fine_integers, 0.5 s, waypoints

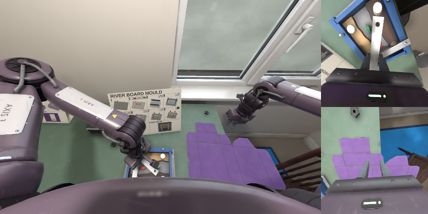R 437 -411 133, 0 0 -100, -3 -100 0, 32. L 251 92 118, 0 0 -100, -79 62 0, 23. Base. Head 0 52. Camera 131 -2 690, 61 0 -79, 0 -100 0
43708,-41065,13290,-31392,415,-61,3180,25084,9171,11815,-13718,28204,9,2338,0,0,0,6,9091

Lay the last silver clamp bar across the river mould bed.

43693,-41055,13310,-31384,413,-76,3180,23045,616,11637,-2643,31264,32,1038,-3,-5,-4,8,9091
